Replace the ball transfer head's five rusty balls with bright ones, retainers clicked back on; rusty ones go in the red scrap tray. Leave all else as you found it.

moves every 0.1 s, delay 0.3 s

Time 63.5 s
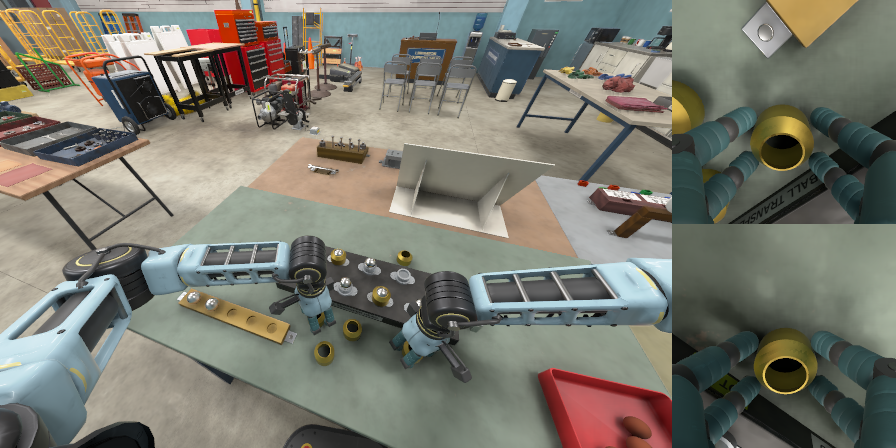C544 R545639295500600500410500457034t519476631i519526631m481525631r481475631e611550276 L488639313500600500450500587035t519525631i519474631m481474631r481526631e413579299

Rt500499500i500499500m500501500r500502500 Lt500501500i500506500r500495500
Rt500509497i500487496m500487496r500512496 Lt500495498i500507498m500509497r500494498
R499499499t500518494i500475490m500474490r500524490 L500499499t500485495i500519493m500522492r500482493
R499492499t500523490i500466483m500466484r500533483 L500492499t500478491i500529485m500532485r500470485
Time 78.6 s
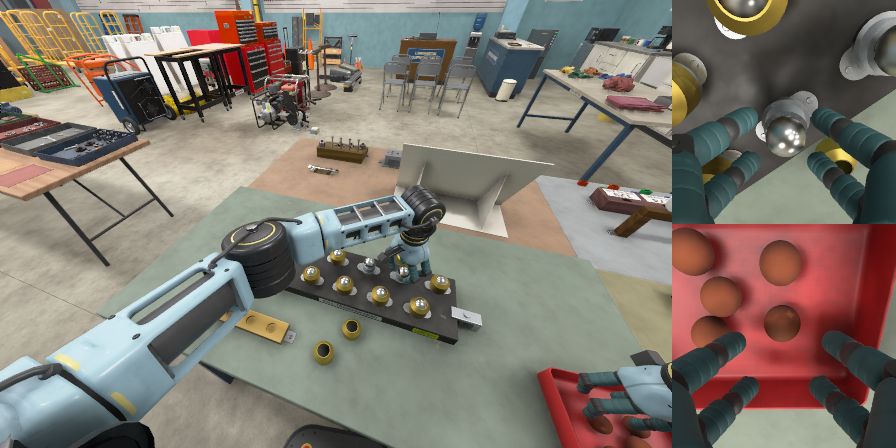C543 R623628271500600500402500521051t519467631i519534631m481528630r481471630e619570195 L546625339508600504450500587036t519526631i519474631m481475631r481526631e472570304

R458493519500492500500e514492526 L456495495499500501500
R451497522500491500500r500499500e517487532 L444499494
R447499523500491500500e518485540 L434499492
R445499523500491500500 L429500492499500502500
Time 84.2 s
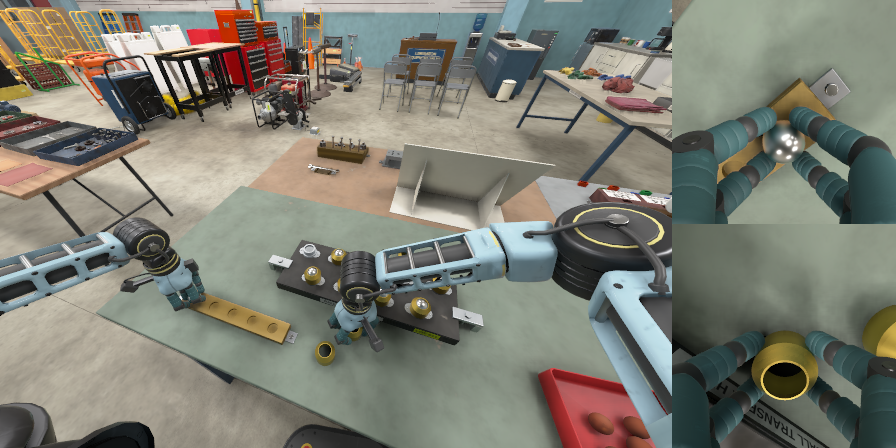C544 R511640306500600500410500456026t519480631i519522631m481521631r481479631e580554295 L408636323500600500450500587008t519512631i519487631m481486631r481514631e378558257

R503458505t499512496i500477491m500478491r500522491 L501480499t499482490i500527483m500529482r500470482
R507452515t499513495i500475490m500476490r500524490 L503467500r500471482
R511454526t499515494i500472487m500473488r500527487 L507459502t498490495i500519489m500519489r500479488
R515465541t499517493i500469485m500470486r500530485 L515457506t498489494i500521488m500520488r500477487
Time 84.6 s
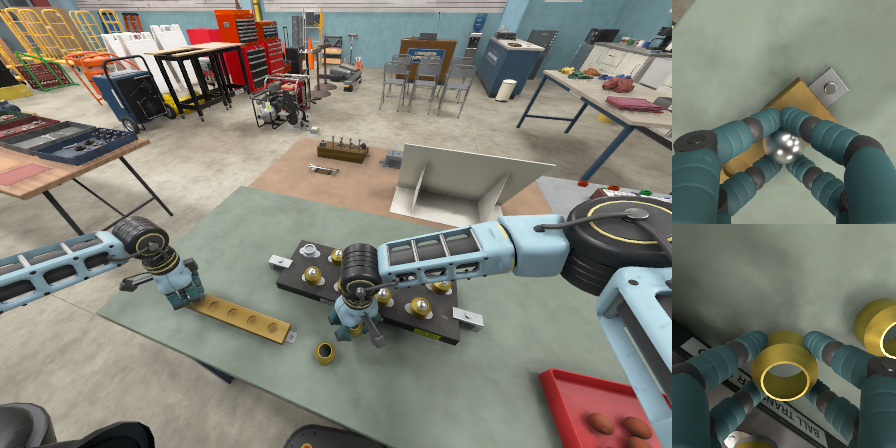C544 R512633307500600500410500456023t520482630i519521631m481520630r481481630e581551294 L408635323500600500450500587000t520503628i519492629m481493629r481508630e378558256

R519477553t499518492i500468484m500469485r500531484 L525462511t498487493i500524486m500523486r500474485
R522489561 L536474517t498485492i500527484m500526484r500472482
R523495564 L546486522
R522500560 L554494526r500471482e520515550
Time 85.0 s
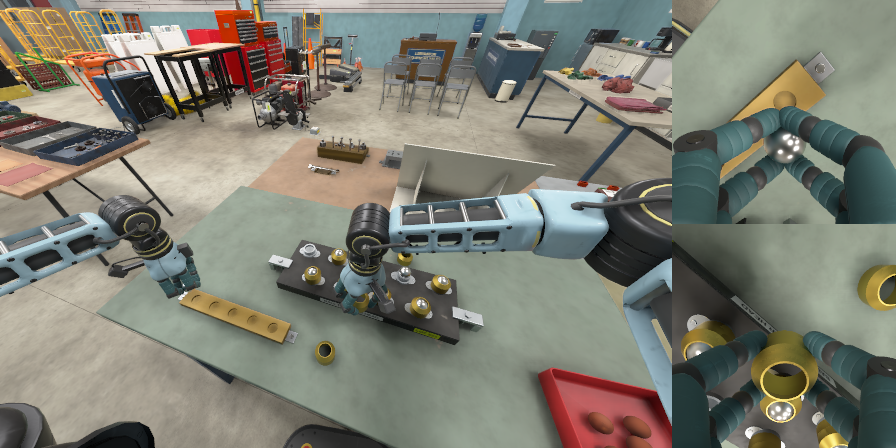C543 R515619317500600500410500456023t520482630i519521631m481519630r481481630e585544293 L411622325500600500450500587000t520503628i519492629m481493629r481508630e377556256

R520503551 L560497528t498485491i500527483
R516510538 L563498530
R511518526 L564498530
R506525514 L564499530
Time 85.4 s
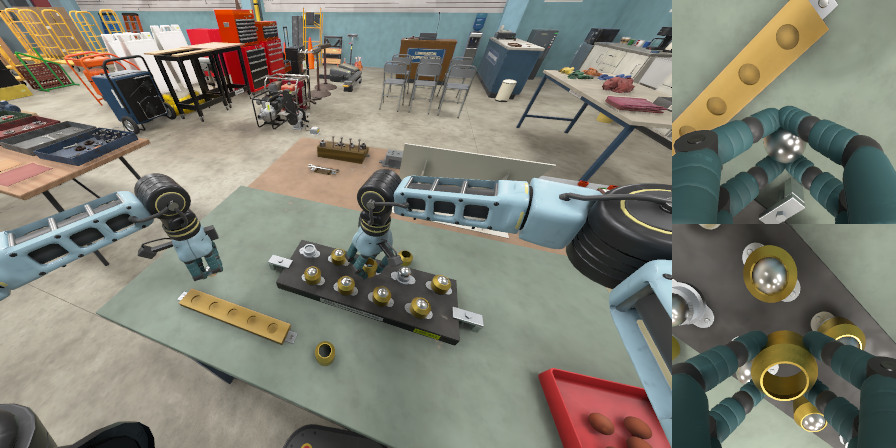C544 R521617338500600499410500456022t520482630i519520631m481519630r481481630e583546293 L426617333500600500450501587000t521503628i519492629m481494629r481508630e381561268

R503528505501500500500 L564499530
R501525500 L564499530
R501520498t499516493i501471486m501473487r501528486 L563499530
R501517498t499512496i501477491m501479491r501522491 L560499528
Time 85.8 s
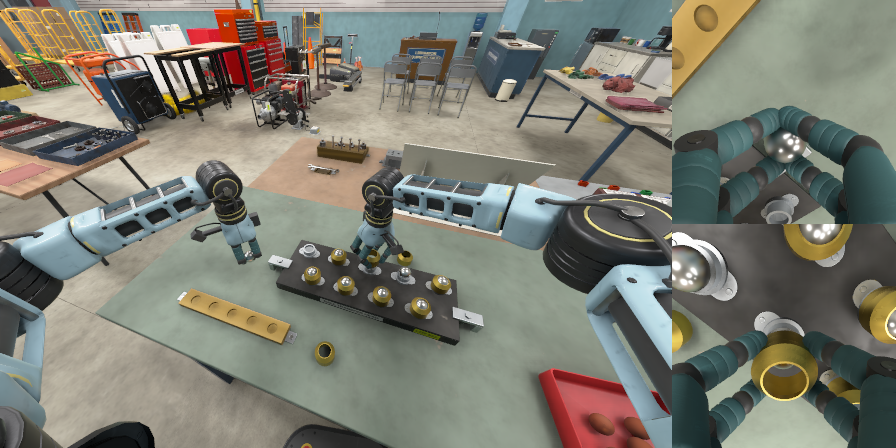C544 R525623347500600499410500456022t520482630i519520631m481519630r481481630e579551294 L447617344500600499451501587000t521503628i519492629m481494629r481508630e393565286

R501516498m501479491r501522491 L554500525
R500516499i501477490m501479491r501522490 L545506521
R501517499t499514495i501475489m501477490r501524490 L535513516
R501518499t499516494i500473488m500474488r500527487 L523521512
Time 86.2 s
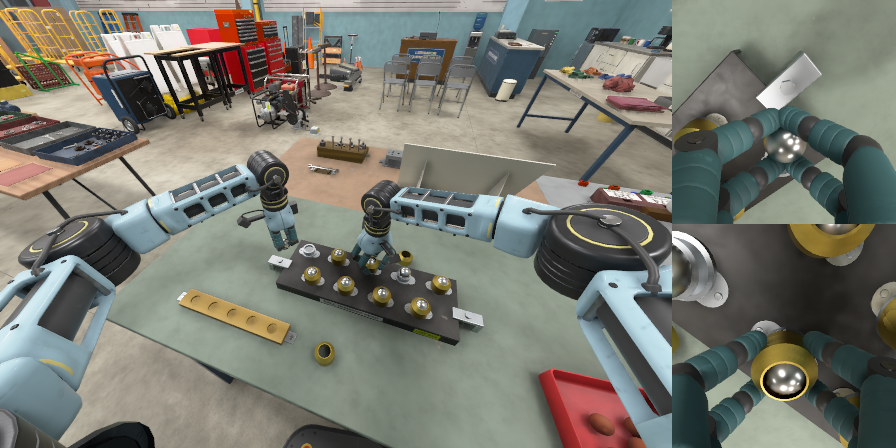C544 R524630347500600500410500456023t520481630i519521631m481519630r481481631e578555295 L467617354500600499450501587000t521503628i519492629m481494629r481508630e410568300

R501515499t499518492i500471486m500472486r500530485 L513526509
R501506499t499519492i500469485m500471485r500532484 L506525506
R501498499r500531484 L502520503
R501497499 L501512501
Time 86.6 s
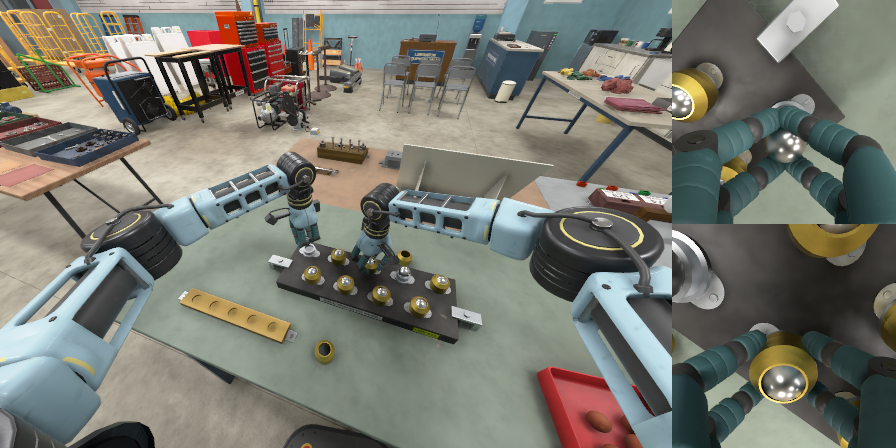C543 R524632348500600501410500456022t520481630i519520630m481518630r481481630e577556297 L479622361500600500451500587000t521503628i519492629m481494629r481508630e424569308

R501497499
hold
hold
hold
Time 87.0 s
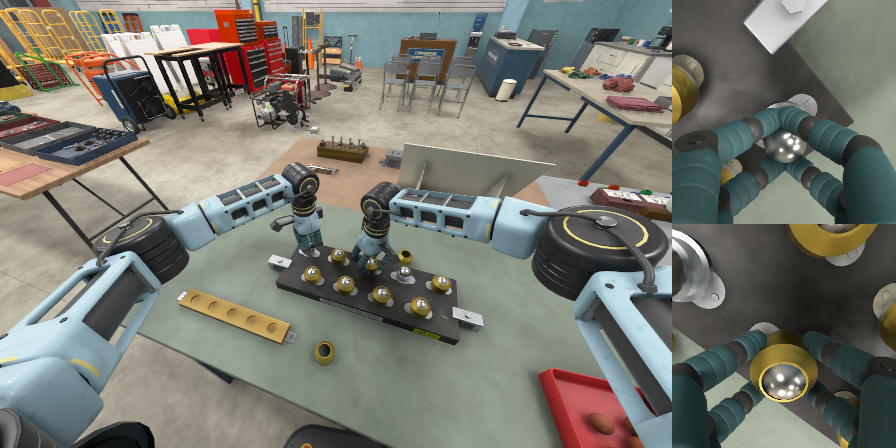C544 R524631347500600500410500456022t520481629i519520630m481518630r481481630e577555295 L480628361500600500451500587000t521503628i519492629m481494629r481508630e426572307

hold
L499499498
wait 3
R501498499t499510497i500483494m500484494r500517494 L500501499t499489494i500523486m500521487r500476485
R501499499t500499500i500501500m500499500r500501500 L500502499t499505500i500506496m500503497r500494496
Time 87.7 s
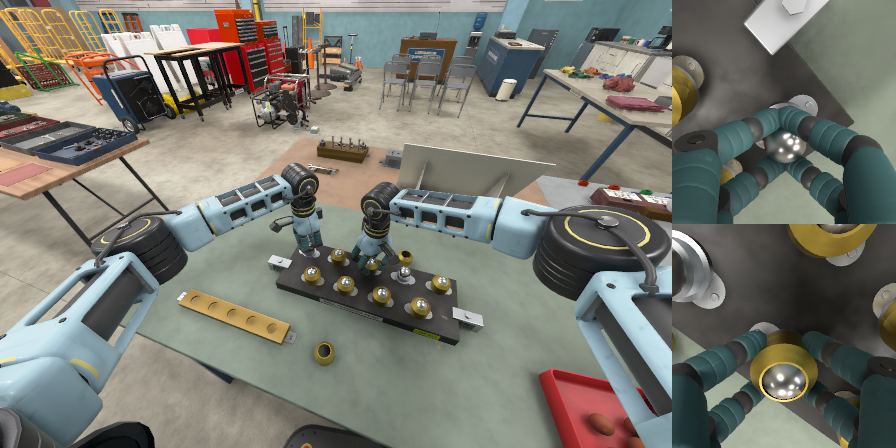C544 R524631347500600500410500456022t520481629i519520630m481518630r481481630e577555295 L480628360500600500451500587000t521503628i519492629m481494629r481508630e425572306

Rt500498500i500502500m500502500r500498500 Lt498520503i500484501m500481502r500517501
Rt500496500i500503500m500503500r500496500 L499501498t498525503i500476501m500473502r500525501
Rt499489501i500509500m500510500r500488500 Lt498525503i500473502m500471502r500527501
R500498499t499486501i500511500m500513500r500486500 L500498498t499516501i500484501m500483501r500517501
R501491498t499491501 L501491499t499507500i500494500m500494500r500506500
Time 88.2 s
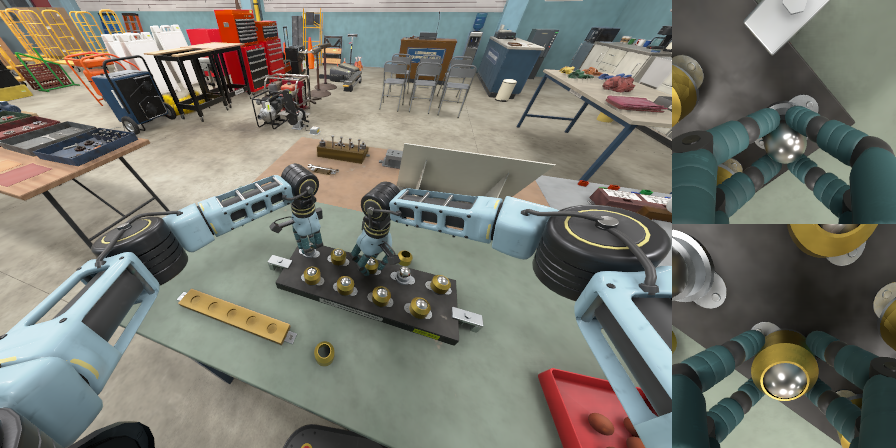C544 R524631347500600500410500456028t520479630i519523631m481521630r481479631e577555295 L480628361500600500450500587013t520514630i519485630m481486630r481514630e425572306

R501482499i500504500m500505500r500495500 L501483499m500501500
R503473500r500499500 L501476496i500501500m500501500r500499500
R507469502 L501473491m500501500r500499500
R517474506 L503479480
